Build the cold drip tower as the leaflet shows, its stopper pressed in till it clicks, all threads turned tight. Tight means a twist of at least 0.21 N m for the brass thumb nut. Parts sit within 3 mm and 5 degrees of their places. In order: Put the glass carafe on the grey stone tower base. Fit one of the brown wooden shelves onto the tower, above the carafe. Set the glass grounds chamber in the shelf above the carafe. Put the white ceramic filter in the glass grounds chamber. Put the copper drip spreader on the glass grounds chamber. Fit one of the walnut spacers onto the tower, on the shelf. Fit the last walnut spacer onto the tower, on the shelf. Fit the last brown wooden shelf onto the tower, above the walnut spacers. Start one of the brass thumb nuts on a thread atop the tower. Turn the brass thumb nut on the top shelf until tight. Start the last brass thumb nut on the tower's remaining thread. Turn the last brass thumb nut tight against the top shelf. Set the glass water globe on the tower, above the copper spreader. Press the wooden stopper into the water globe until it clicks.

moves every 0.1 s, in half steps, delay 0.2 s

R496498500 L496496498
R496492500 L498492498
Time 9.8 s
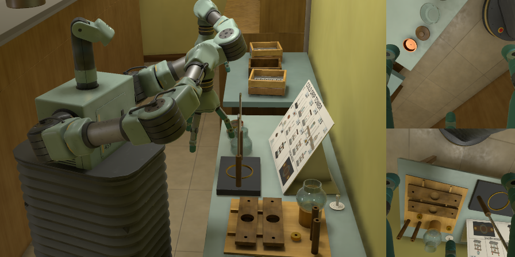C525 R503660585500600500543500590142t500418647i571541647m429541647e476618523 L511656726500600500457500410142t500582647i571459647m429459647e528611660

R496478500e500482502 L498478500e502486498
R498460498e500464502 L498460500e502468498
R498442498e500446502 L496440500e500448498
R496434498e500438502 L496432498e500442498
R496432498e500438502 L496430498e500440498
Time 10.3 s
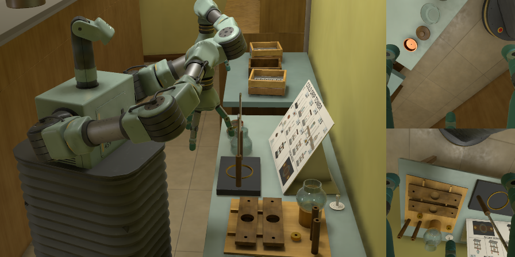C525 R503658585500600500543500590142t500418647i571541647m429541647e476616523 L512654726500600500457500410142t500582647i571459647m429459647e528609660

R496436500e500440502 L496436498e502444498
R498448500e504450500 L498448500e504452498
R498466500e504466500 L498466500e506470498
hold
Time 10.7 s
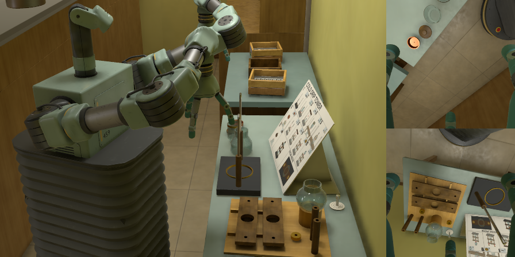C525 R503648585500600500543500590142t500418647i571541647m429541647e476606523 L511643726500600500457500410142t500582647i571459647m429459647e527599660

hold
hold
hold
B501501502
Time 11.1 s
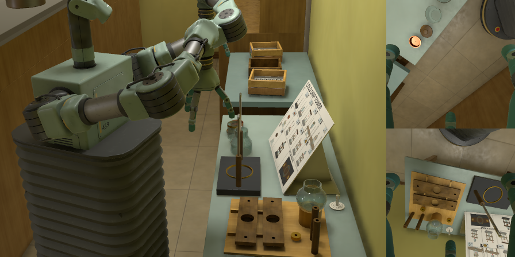C525 R503644585500600500543500590142t500418647i571541647m429541647e476602523 L511640726500600500457500410142t500582647i571459647m429459647e528595660

B503503510
B506506523
B509509537
B512513548
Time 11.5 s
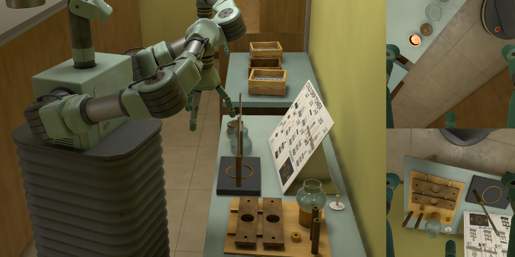C525 R504644587500600500541500591142t500418647i571541647m429541647e478602523 L510639728500600500459500409142t500582647i571459647m429459647e528595662

B515516558
B517519566
B518521573
B519522577
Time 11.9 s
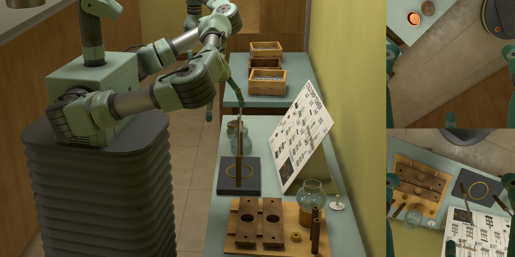C525 R515644604500600500527500596142t500418647i571541647m429541647e495602536 L499640745500600500473500404142t500582647i571459647m429459647e527595680

B519522578
B519521577
B518521575
B517519570
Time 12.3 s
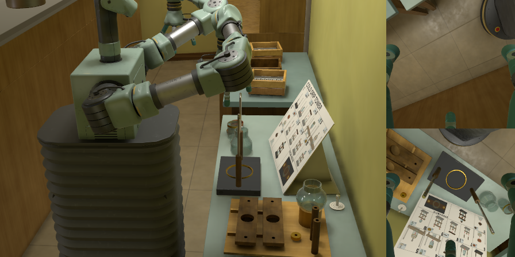C525 R524644634500600500505500600142t500418647i571541647m429541647e521602562 L478640767500600500495500400142t500582647i571459647m429459647e519595709

B515517562
B513514553
B511512542
B508508530
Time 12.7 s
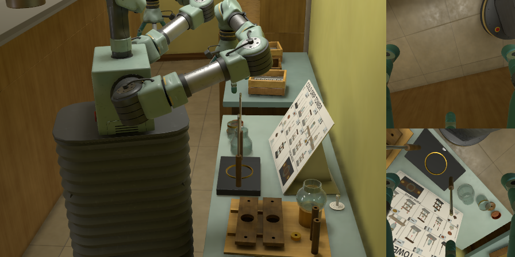C525 R527644660500600500485500599142t500418647i571541647m429541647e538602590 L455640781500600500515500401142t500582647i571459647m429459647e507595734

B504504517
hold
hold
hold
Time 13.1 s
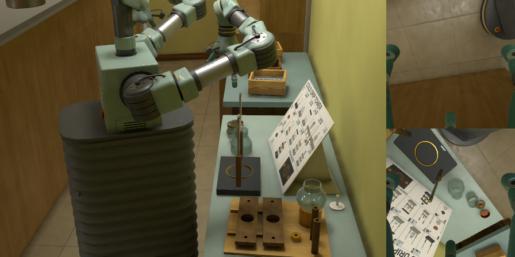C525 R527644670500600500478500597142t500418647i571541647m429541647e545602604 L446640786500600500522500403142t500582647i571459647m429459647e500595744

hold
hold
hold
hold
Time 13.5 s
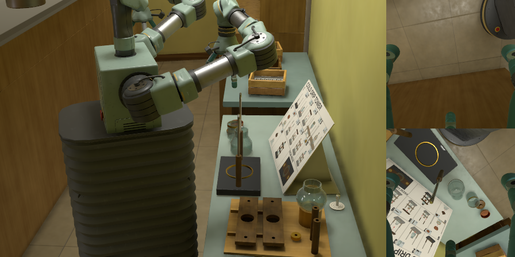C525 R527644669500600500478500598142t500418647i571541647m429541647e545602604 L446639785500600500522500403142t500582647i571459647m429459647e500595744

hold
hold
L496494496
L488488494500498504500
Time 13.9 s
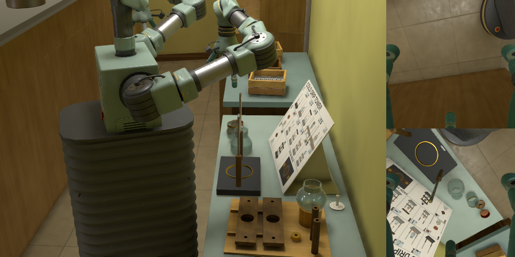C525 R527644670500600500478500597142t500418647i571541647m429541647e545602604 L446640785500600500522500403142t500582647i571459647m429459647e500595744

L474478488498494510500
L458462479498490518500e500510506
L444446467496484526500e500512508
L433430457496480532500e498514510
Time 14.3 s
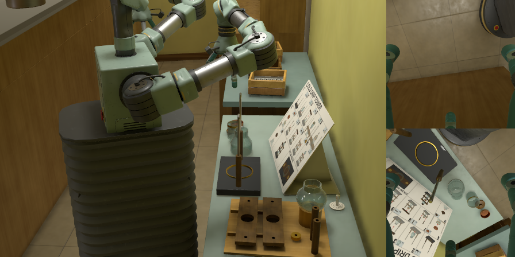C525 R527644670500600500478500597142t500418647i571541647m429541647e545602604 L444638785497600499524500403142t500582647i571459647m429459647e499595744

L425414443493474538500e498512510
R498498498 L423398429493468544500e496514512
L425382413493462550500e496514512
L434368395491454554500e496516514
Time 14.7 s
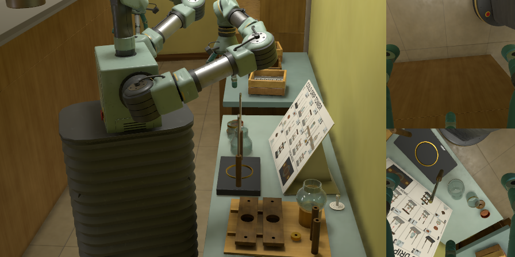C525 R527644670500600500478500597142t500418647i571541647m429541647e545602604 L433628778481598496534502406142t500582647i571459647m429459647e499596746

L446358377491448556500e494518516
L466352361493442556500e494518516
L490352350495436558500e494520516
L518356340497432556500e496520514
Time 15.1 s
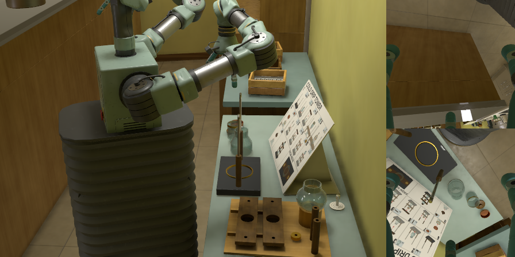C525 R527644670500600500478500597142t500418647i571541647m429541647e545602604 L422607762456589484554511416142t500582647i571459647m429459647e497597748

L546364335499428556500e496520514
L573380333501426552500e498524514
L596398337505424550500e498524514
L616420344507424546500e498526514
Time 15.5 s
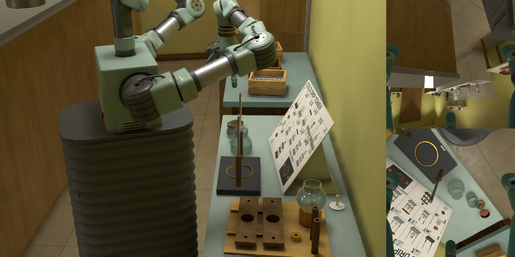C525 R527644670500600500478500597142t500418647i571541647m429541647e545602604 L425585737441573465574530439142t500582647i571459647m429459647e496599750

L630442358511426542500e498528514
L638462374513430538500e496526514
L638482390515436534500e496524514
L631498408516442530500e498526512
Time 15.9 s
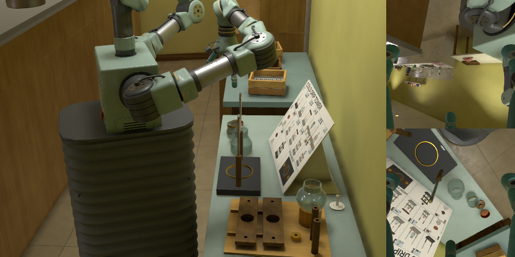C525 R527644670500600500478500597142t500418647i571541647m429541647e545602604 L442572714443560445581552472142t500582647i571459647m429459647e496602752

L619508426516448526500e496522512
L603514442514456520500
L585516455512464516500
L563516467510472512500
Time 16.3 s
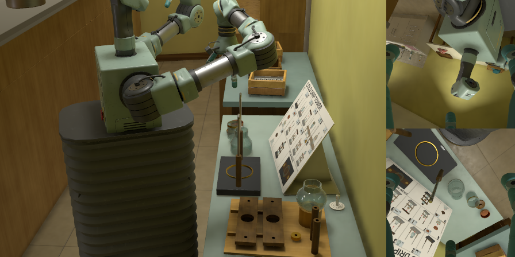C525 R527644670500600500478500597142t500418647i571541647m429541647e545602604 L463572699452557433575566502142t500582647i571459647m429459647e495605753

L540512479508482508500
L520506486
hold
hold
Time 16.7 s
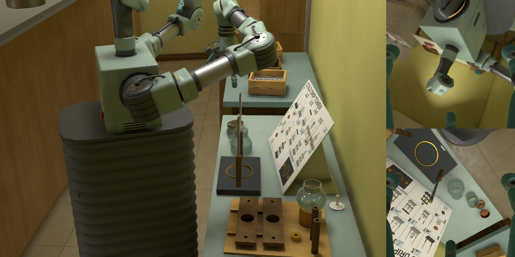C525 R527644670500600500478500597142t500418647i571541647m429541647e545602604 L474574695457557430569571516142t500582647i571459647m429459647e495607754

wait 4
L494496494
hold
L494496492
L496496494
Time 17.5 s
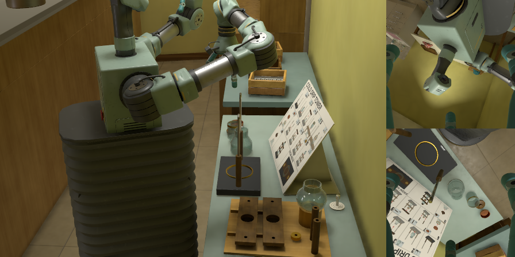C525 R527644670500600500478500597142t500418647i571541647m429541647e545602604 L474574694458557430569571517142t500582647i571459647m429459647e495607754

hold
hold
R500498482500494500500t500505500i496498500m504498500 L510516496506496498500t500495500i496503500m505503500
R505500462500488500500t500512500i490494500m510494500 L526538496514490496500t500488500i489506500m511506500
R511510430500480500500i490494500m510494500 L548568495524484494500t500488500m510506500
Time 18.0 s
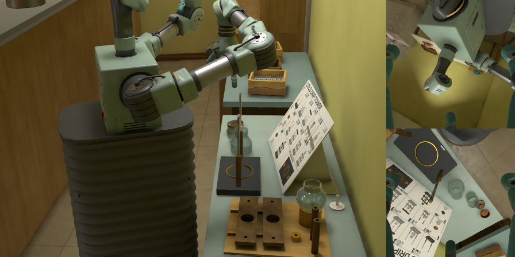C525 R527644670500600500478500597142t500418647i571541647m429541647e545602604 L474574694458557430569571517142t500582647i571459647m429459647e495607754

R515524404500472500500t500510499i491495499m509495499 L568590491534478493500t500490500i490505500m509505500
R522540380500466500500t500506500i491495500m509495500 L580606491540476491500t500494500i491505500m509506500
R524550368500464500500t500505500i490495500m510495500 L586616491544474491500t500495500i490506500m510506500
R524556360500464500500t500505500i490494500m510494500 L588620493544474489500t500495500i490506500m510505500e464510531
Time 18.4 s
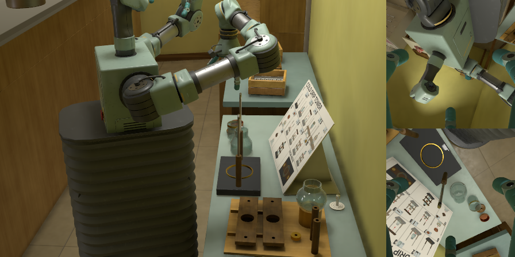C525 R528645662500600500469500595122t500431647i560535647m440535647e547603596 L480583694464565433569567528122t500569647i560465647m440465647e494609756

R522558360500464500500t500506500i492495500m508495500 L588622495544474489500t500494500i490506500m510505500e468504526
R522560360500464500500t500507500i496498500m504498500 L588622495544472489500t500493500i490506500m510506500
R520562362500464500500t500508500i497498500m503498500 L590622495544472489500t500492500i490506500m510506500
R520562360498464500500t500501501i494496500m506496500 L590622493544472489500t500491500i490506500m510506500
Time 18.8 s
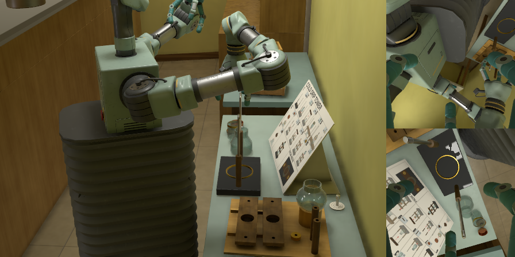C525 R533654642500600500452500588101t500438647i549528647m451528647e549609575 L495602693476581446566554551100t500563647i548472647m451472647e490611760

R520564360498464500500t500515499i475485495m525485495 L592622493544474489500t500491500i496503500m504502500
R518562360498464500500t500503500i501500500m499500500 L590624493544474489500t500491500i496503500m504503500
R514562360500462500500i506504500m494504500 L588626493544474489500t500491500i497502500m503502500
R508562360500462500500 L584628493544472489500t500497500i494503499m506504499
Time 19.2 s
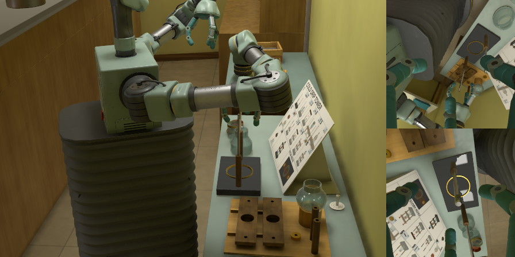C525 R536663620500600500436500576083t500444647i541523646m459523646e545615552 L510621693487592463559537572077t500552647i538478647m462478647e490613760

R502562360500464500500i506504500m494504500 L580630495542474489500t500483496i476513492m524514492
R490562362500464500500 L576632495538476491500t500497499i498501499m502501499
R480564366500464500500 L572634495534480491500t500482496i484509495m516509495
R466570377498462500500 L566638497524486492500t500504501i512493503m488493503
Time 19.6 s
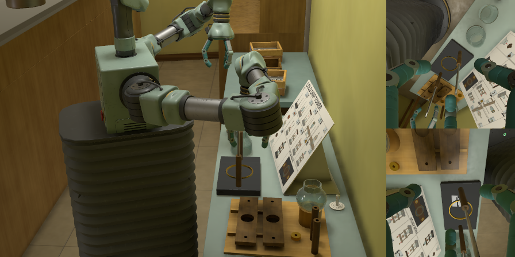C525 R539674599500600500422500562090t500447647i546526647m454526647e534621529 L524642693496599485549515586059t500543647i530483646m470483646e496616756

R458582393498462500500 L562642499t500504501
R457602417498464500500e435530447 L554646501e518598484
R465620439500464500500e437544455 L544650501e510572490
R475630462500464498500 L530650502e502606490
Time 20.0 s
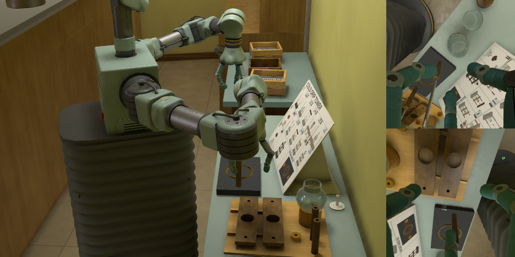C525 R534687577500600500410499543090t500447647i546527647m454527647e514628508 L536666693500600500542500591058t500539646i531482646m469482646e502627751

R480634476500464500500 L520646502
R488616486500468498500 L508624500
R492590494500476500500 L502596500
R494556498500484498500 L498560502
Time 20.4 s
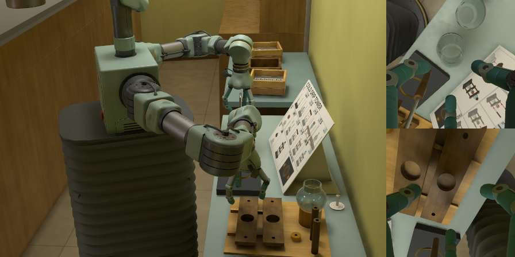C525 R531704571500600500404500527090t500447647i546527647m454527647e510633505 L541687693500600501542499591064t500540646i535480646m465480646e503639750

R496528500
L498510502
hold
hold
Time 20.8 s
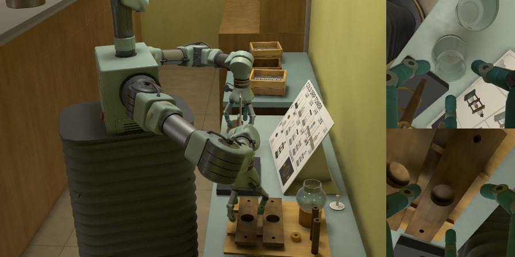C525 R530716570500600500401500517090t500447647i546527647m454527647e510638506 L542699693501600501542499591064t500540646i535480646m465480646e501648750

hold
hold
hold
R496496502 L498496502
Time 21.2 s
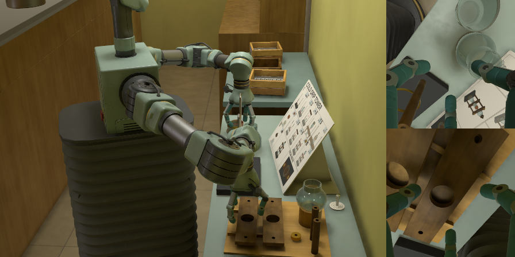C525 R530717570500600500401500516090t500447647i546527647m454527647e510638506 L542700693501600501542499591064t500540646i535480646m465480646e501648750

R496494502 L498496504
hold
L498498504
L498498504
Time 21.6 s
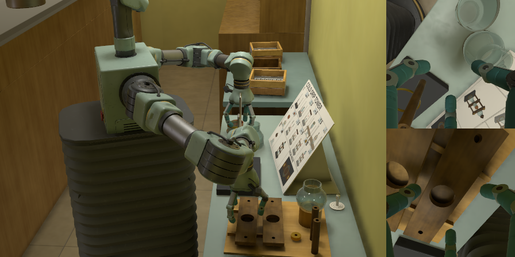C525 R530717570500600500401500516090t500447647i546527647m454527647e510638506 L542699693501600501542499591064t500540646i535480646m465480646e501648750

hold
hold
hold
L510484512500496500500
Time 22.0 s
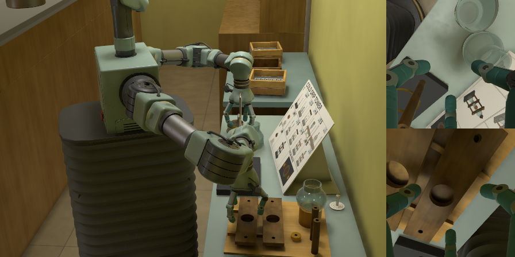C525 R530716570500600500401500516090t500447647i546527647m454527647e510638506 L542699693501600501542499591064t500540646i535480646m465480646e501648750

L524474524500492500500
L549474549500486500500
L567486567498482502500
L567504569498482502500
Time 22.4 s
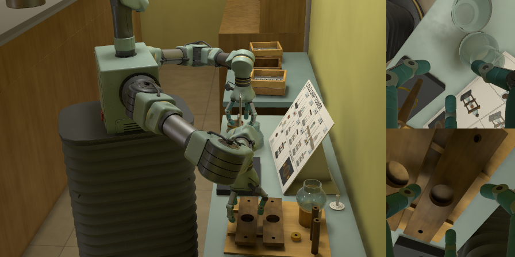C525 R530716570500600500401500516090t500447647i546527647m454527647e510638506 L544697695501600501540499592064t500540646i535480646m465480646e501647750

L553520557498486500500
L531520534500490500500
hold
hold
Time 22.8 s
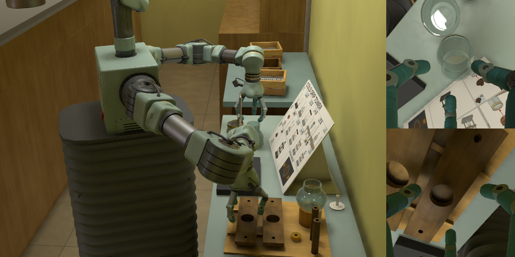C525 R530716570500600500401500516090t500447647i546527647m454527647e510638506 L554698705499600499531501595064t500540646i535480646m465480646e501645751

L500500502
hold
hold
L498514502500500498500
L498530502
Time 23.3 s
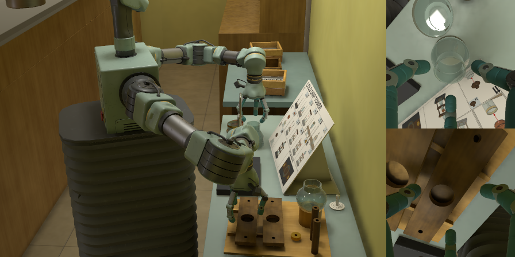C525 R530716570500600500401500516090t500447647i546527647m454527647e510638506 L556700706499600500530500595064t500540646i535480646m465480646e501646750

L498544502
L498546502
L498534500
hold
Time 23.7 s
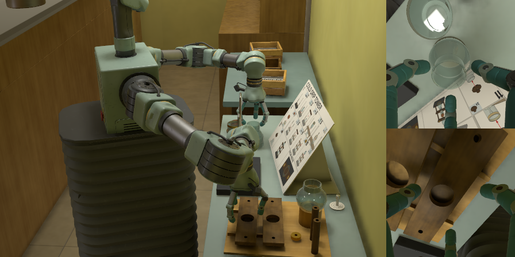C525 R530716570500600500401500516090t500447647i546527647m454527647e510638506 L556705706500600500530500595064t500540646i535480646m465480646e500649750

L496506500
hold
hold
hold
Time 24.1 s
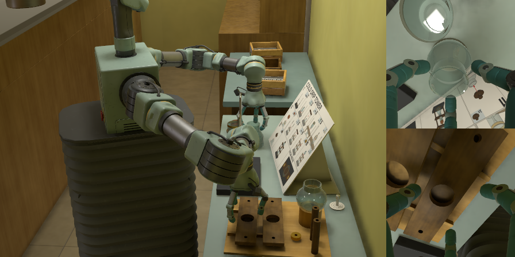C525 R530716570500600500401500516090t500447647i546527647m454527647e510638506 L556708706500600500530500595064t500540646i535480646m465480646e500651750

Lt500497500i497502500m503502500
Lt500496500i496502500m504502500
hold
Lt500496500i496502500m504502500
Lt500496500i497502500m504502500
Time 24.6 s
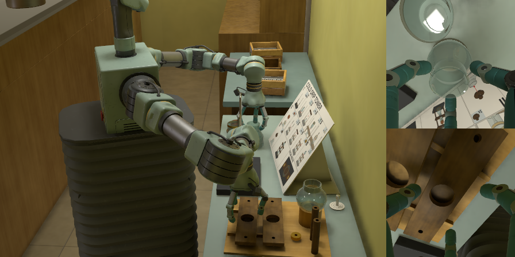C525 R530716570500600500401500516090t500447647i546527647m454527647e510638506 L556708706500600500530500595058t500538646i532481646m468482646e500651750

Lt500496500i497502500
Lt500496500i501500500m499500500
Lt500496500
Lt500496500m499499500
